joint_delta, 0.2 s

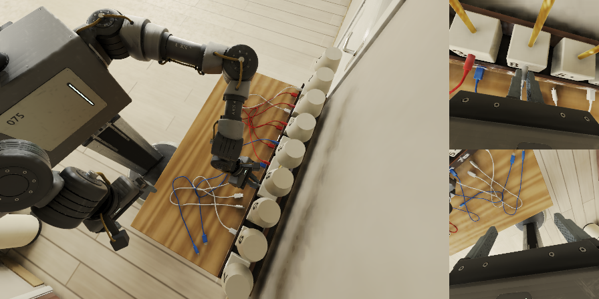R joints 124 6 -101 102 -75 32 -172, 455 -32 1210, 0 0 -100, 0 -100 0, 110. L joints 82 34 -106 97 -60 -48 -17, 634 275 936, 61 17 -77, 27 -96 0, 11. Torso joints 825. Camera 668 110 1728, -26 23 -94, 74 67 -4

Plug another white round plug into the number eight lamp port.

R501501501503500500503500 L499500500504498490507511
